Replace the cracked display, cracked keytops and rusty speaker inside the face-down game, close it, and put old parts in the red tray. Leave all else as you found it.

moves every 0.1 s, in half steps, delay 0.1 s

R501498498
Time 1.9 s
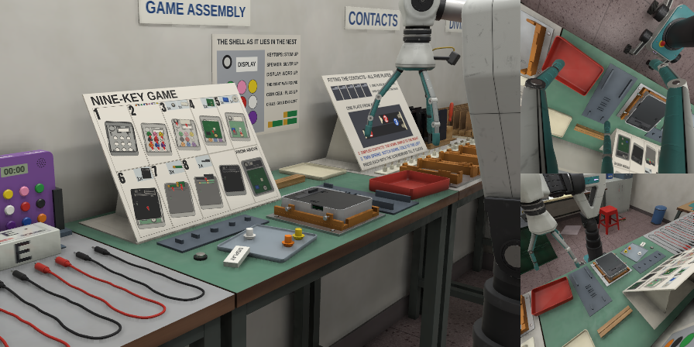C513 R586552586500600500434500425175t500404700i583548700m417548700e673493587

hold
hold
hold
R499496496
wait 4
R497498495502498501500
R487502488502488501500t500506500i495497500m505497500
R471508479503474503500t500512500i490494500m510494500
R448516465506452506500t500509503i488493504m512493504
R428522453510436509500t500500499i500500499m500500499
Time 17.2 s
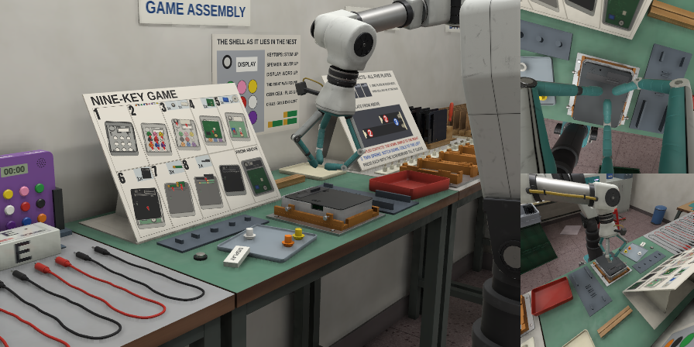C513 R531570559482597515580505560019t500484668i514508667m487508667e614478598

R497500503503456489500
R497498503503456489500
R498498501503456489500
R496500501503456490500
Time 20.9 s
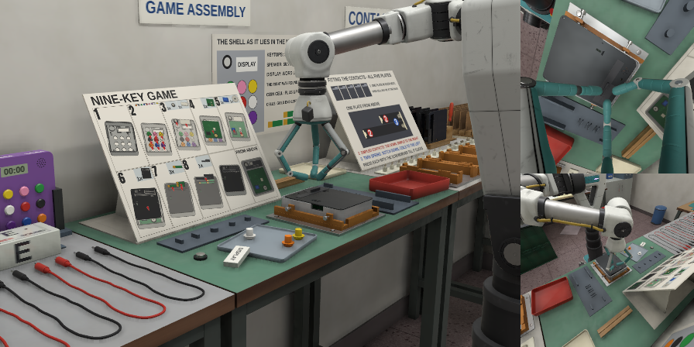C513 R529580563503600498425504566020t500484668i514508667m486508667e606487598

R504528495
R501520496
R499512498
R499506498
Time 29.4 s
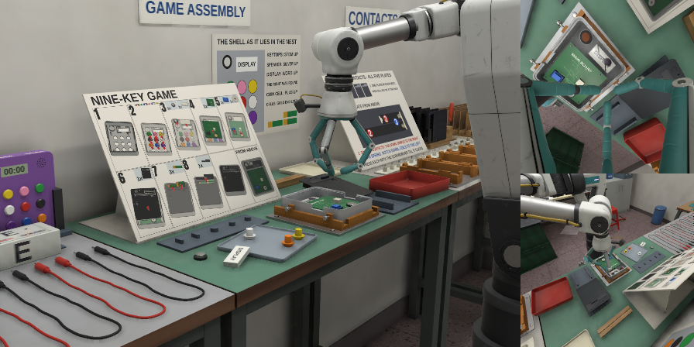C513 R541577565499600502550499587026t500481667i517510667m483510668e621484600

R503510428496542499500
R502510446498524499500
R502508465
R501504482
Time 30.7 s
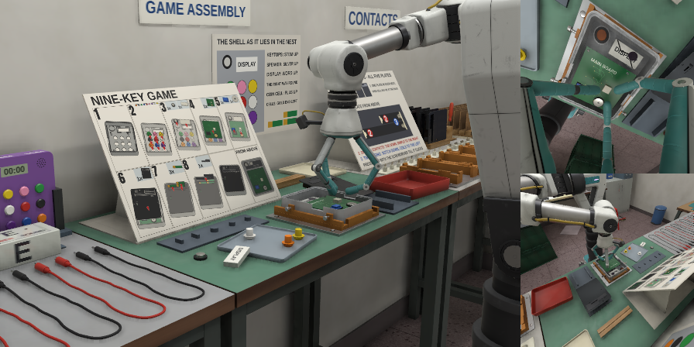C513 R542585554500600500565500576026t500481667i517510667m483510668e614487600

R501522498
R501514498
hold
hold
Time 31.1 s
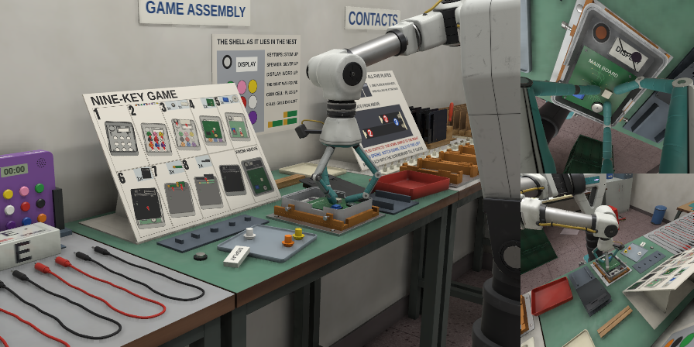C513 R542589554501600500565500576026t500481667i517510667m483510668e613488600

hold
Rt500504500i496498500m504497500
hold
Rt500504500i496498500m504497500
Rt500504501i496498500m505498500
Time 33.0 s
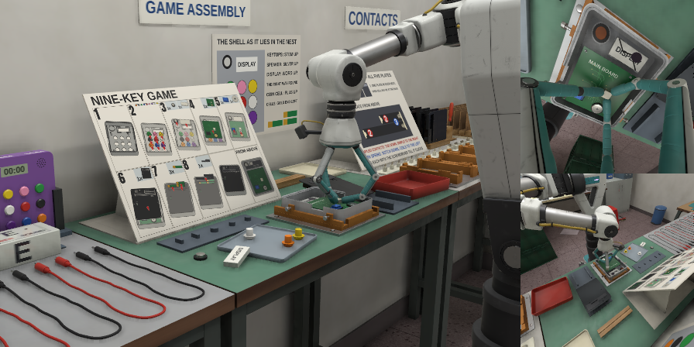C513 R542589554501600500565500576013t500487666i512507667m489506667e613489600

R511458505t500504498m506497497
R534458525
R561462548
R584472567e635504501
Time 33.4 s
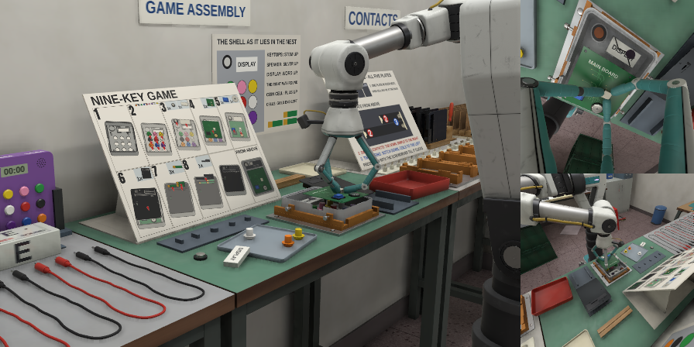C513 R544583556500600500565500576013t500487666i512507667m489506667e617486600

R599484580500502500500e653508492
R604496584i493497497m506497496
R602504583
R593518574
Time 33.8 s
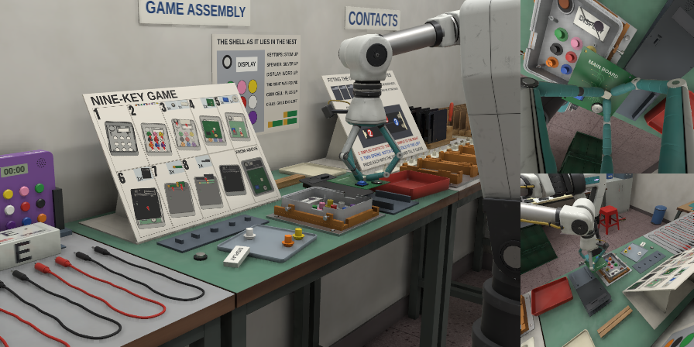C513 R559580569500600500565500576013t500487666i512507667m489506667e640487599

R575532562
R552536541
R531532522
R514520508
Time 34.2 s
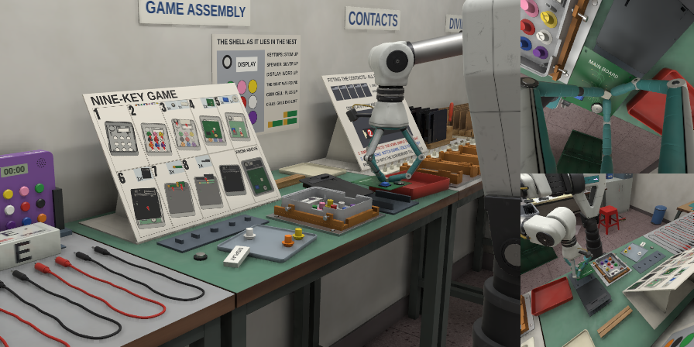C513 R573584580500600500565500576013t500487666i512507667m489506667e658493595

hold
hold
hold
R501506498501498498500
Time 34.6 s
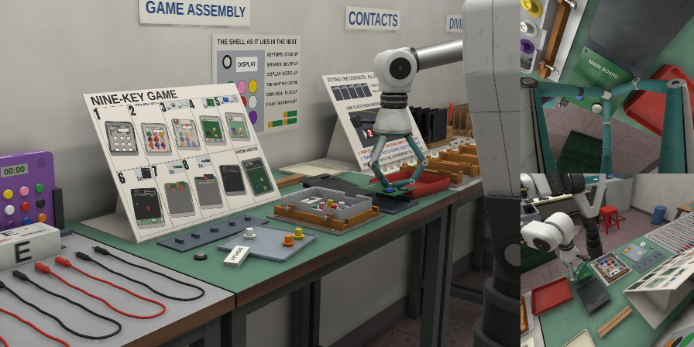C513 R575587581500600500565500576013t500487666i512507667m489506667e660494594

R500514500501498496500
R500520500
R500522500
R501518498
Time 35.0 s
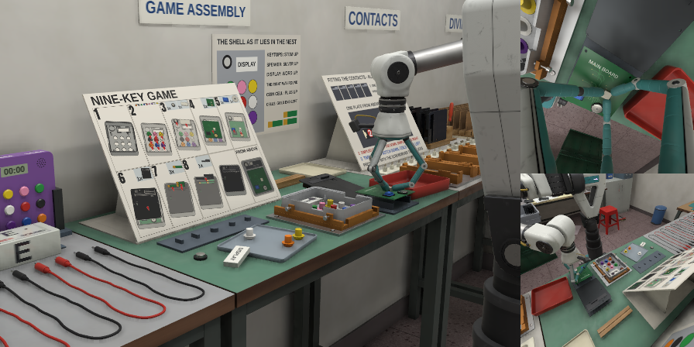C513 R575591582502600500565498576013t500487666i512507667m489506667e658494595

R501512498
R501506498
hold
hold
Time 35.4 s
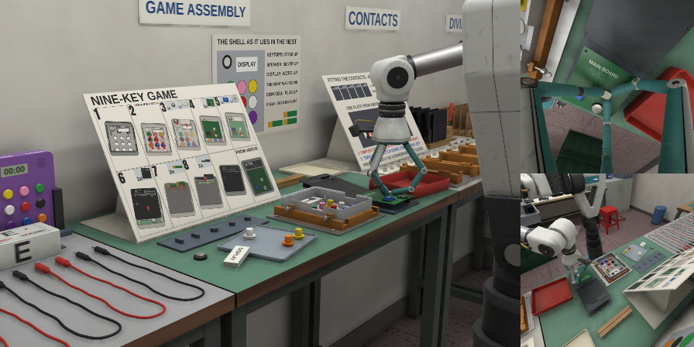C513 R575592582502600500565498576013t500487666i512507667m489506667e657495595

Rt500502499i497499498m504499498
Rt500500501i499500500m500500501
Rt500499500i501500500m499500500
Rt500498500i501501500m498501500
Rt500497500i502501500m498501500
Rt500497500i502501500m498502500
Rt500495500i504502500m497502500
Rt500496501m497502500
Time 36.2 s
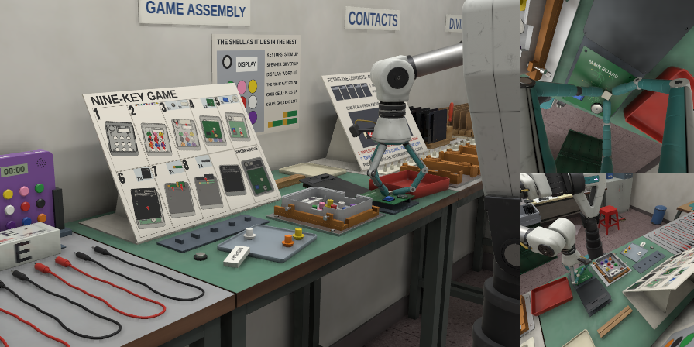C513 R575592582502600500565498576019t500484665i514508667m486507667e658495595

Rt500497501i503502501m497502500
Rt500498501m498501500
R499494496m500499500
R499488496t500498501m501499500
R499472498t500498502m500501501
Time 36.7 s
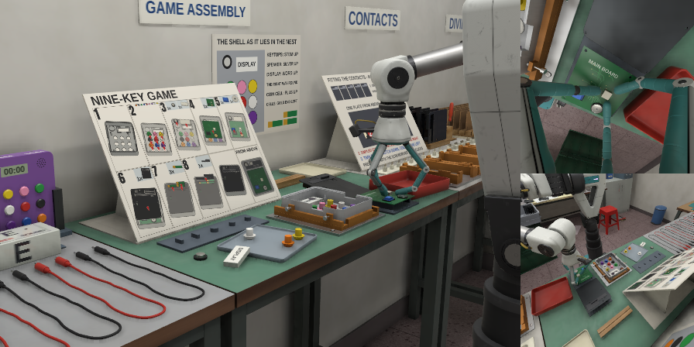C513 R575592582502600500565499576026t500481666i517510667m483509667e658495595

R501454498t500501500i497498499m502500499
R501440498t500501501i499499500m499501500
R501432496e514480494
R499436496e510482495
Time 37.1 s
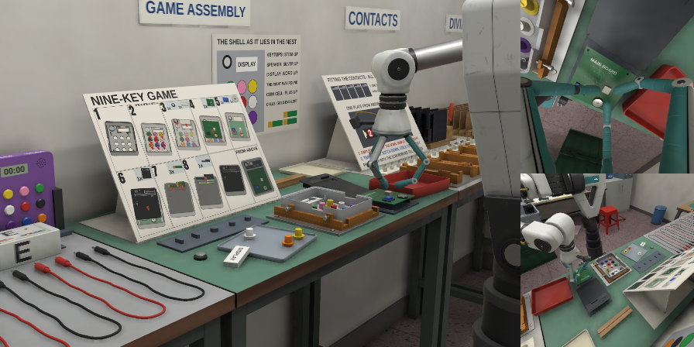C513 R575586582502600500565499576024t500481667i516509667m485509667e659494594

R499450498
R499468498
R501482498
hold
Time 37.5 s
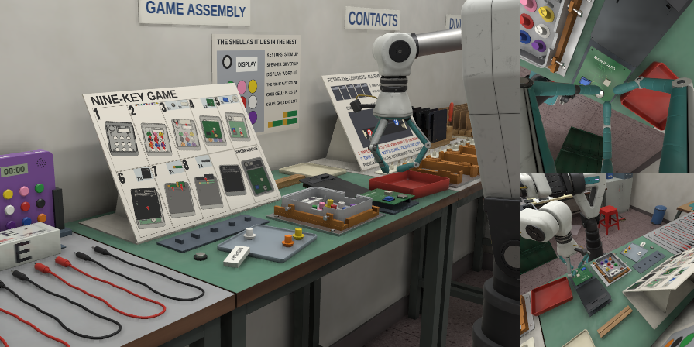C513 R575578582502600500565499576026t500481668i516509667m483510667e660491594

hold
hold
Rt500499500i501501501m500500501
Rt500490510i506504509m493504511
Rt500469525i527516526m473516526
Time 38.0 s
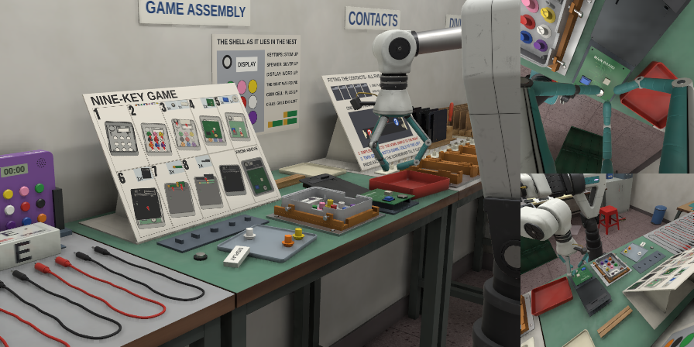C513 R575577582502600500565498576032t500477671i519511671m481511671e660491594

Rt500442529i550529530m450529529
Rt500444518i555531518m446531517
Ri534520504
Ri514508499
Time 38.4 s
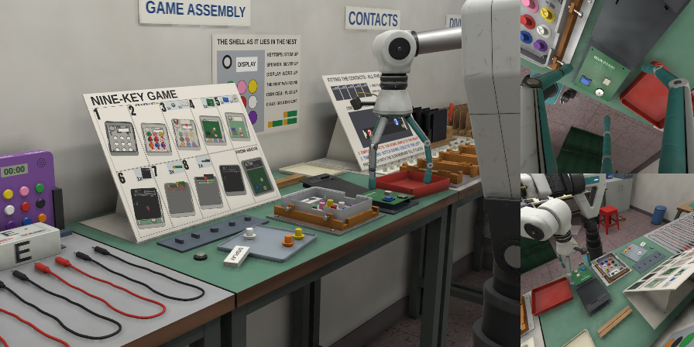C513 R575577582502600500565498576163t500414700i577544700m423544700e660491594

Rt500493499m497502500
hold
Rt500502499i497498500m503498500
R495490494502496501500t500511500i492495500m509495500
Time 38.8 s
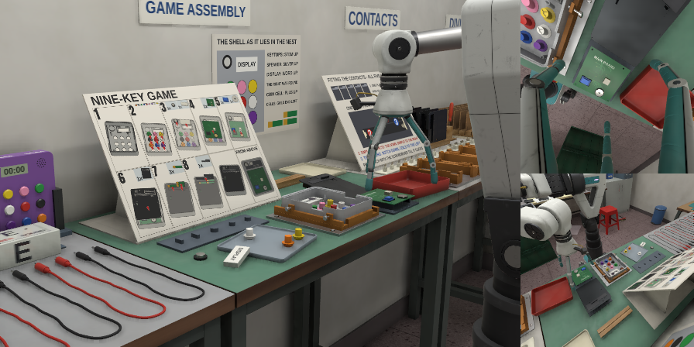C513 R575577582502600500565498576175t500405699i583548699m417548699e660491594

R492482493502494501500t500512500i490494500m510494500
R486476492503492503500t500512500i490494500m510494500
R484476491503492503500t500512500i490494500m510494500
R480476490503492503500t500512500i490494500m510494500
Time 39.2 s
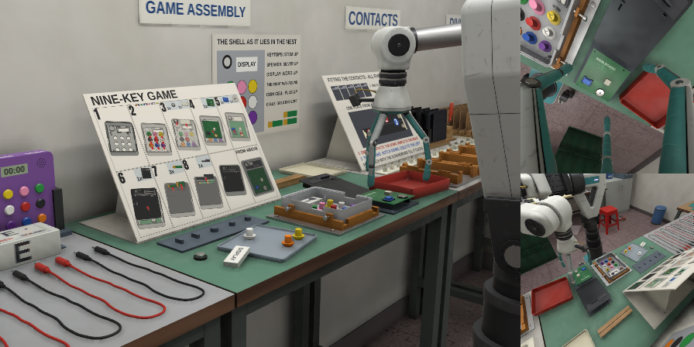C513 R573574581501600502562498579143t500424699i568539700m432539700e659490594

R476478491501492502500t500512500i490494500m510494500
R474482490501490502500t500512500i490494500m510494500
R472484489503490503500t500512500i490494500m510494500
R472488487503488503500t500512500i490494500m510494500
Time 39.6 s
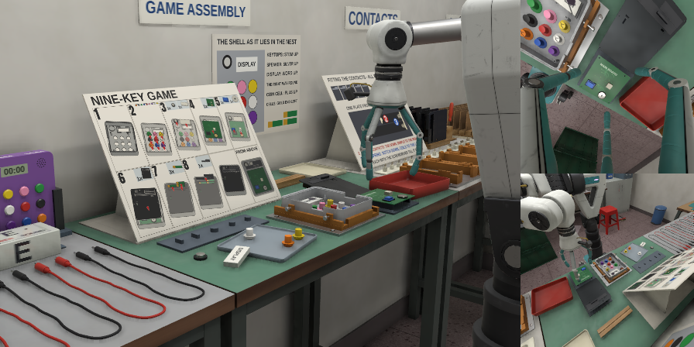C513 R569572580499600503558498581115t500438699i556532700m444532700e657489595

R472490487503488503500t500512500i490494500m510494500
R472492487503488503500t500512500i490494500m510494500
R471494487503490503500t500512500i490494500m510494500
R471496487503492503500t500505500i489494500m511494500
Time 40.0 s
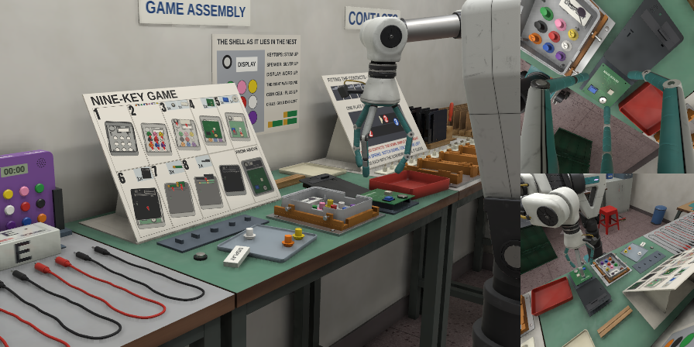C513 R564570579497600505552497586080t500457700i542524700m459524700e651487596

R471496487503492503500t500505500i495498500m505498500
R470498489503492503500i495498500m505498500
R470498489503490505500t500504499i496498499m504498499
R471498487503490503500t500508498i490494498m510494498
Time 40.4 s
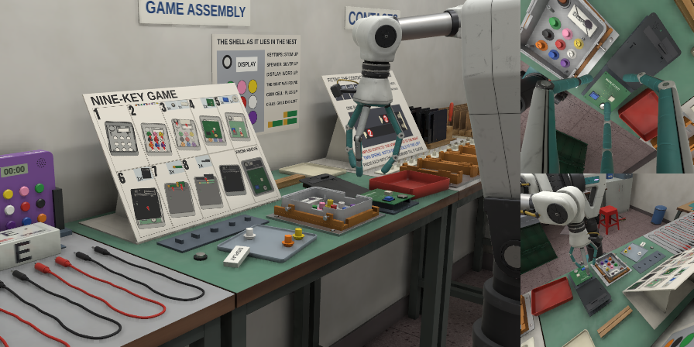C513 R559570577495600506547497588065t500462699i534520699m466520699e646486597

R471498487503490503500t500499500i499499500m500499500
R471498487503492503500t500497501m497501501e478488504
R470498489503492503500
R470496489503492503500
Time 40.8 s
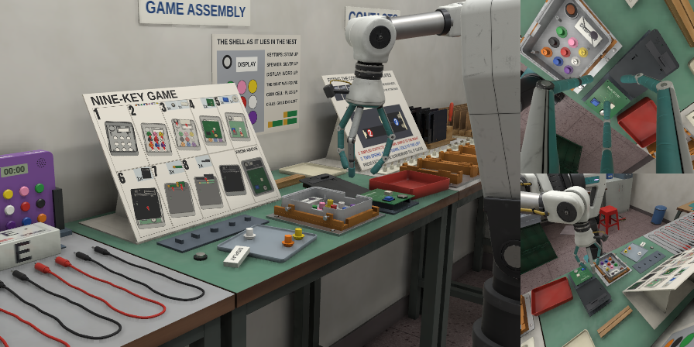C513 R554570576494600507543496590062t500462699i532518699m467519699e642485598

R470498489501490502500
R471498487501490502500
R471498487503490503500
R471496487503492503500
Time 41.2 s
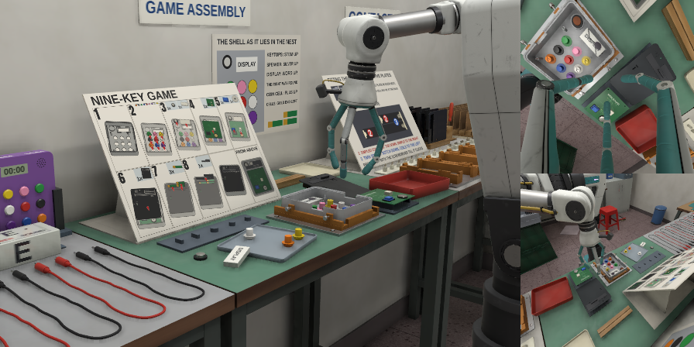C513 R549570574492599508538496592063t500462699i532519699m467519700e637483599

R471498487503492503500
R470498489503492503500
R471498487503492503500
R470498489503492503500
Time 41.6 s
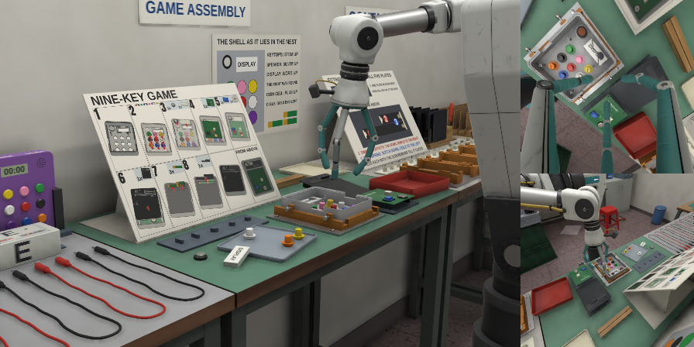C513 R544570573490599510534494594063t500462699i532519699m467519700e632482599

R471498487503490503500
R471498487504490501500
R471498487504490501500
R471498487503490503500
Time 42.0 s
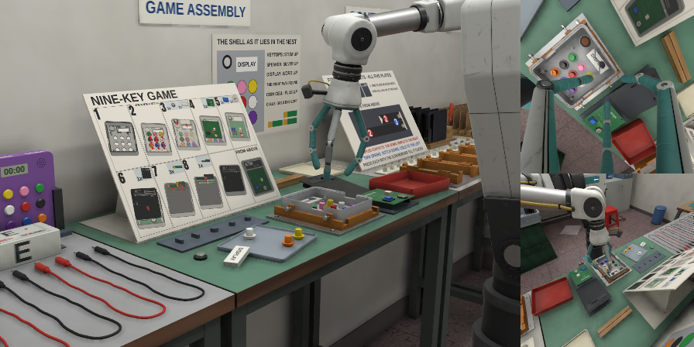C513 R539570571488599511529493595063t500462699i532519699m467519700e627481599

R472498489505490504500
R472498489505490504500
R472500487505490504500
R471502487503490503500
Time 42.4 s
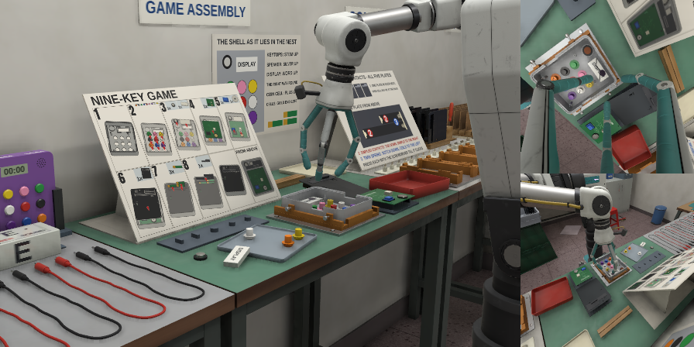C513 R534570570486598512524491597063t500462699i532519699m467519700e622481599

R471504487504492501500e471494498
R470504489
R470506489
R474508490
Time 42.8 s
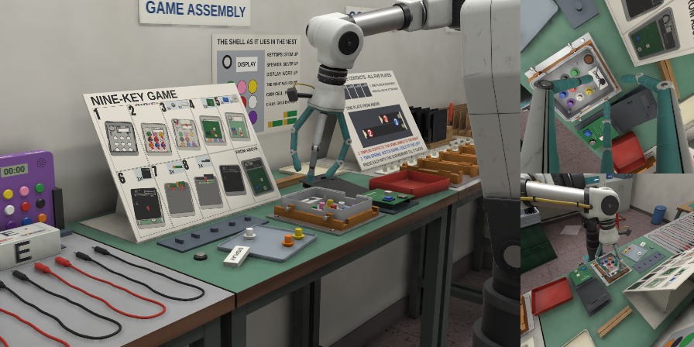C513 R529571568485598514520490598063t500462699i532519699m467519700e617480599

R480510492
R487508494
hold
hold
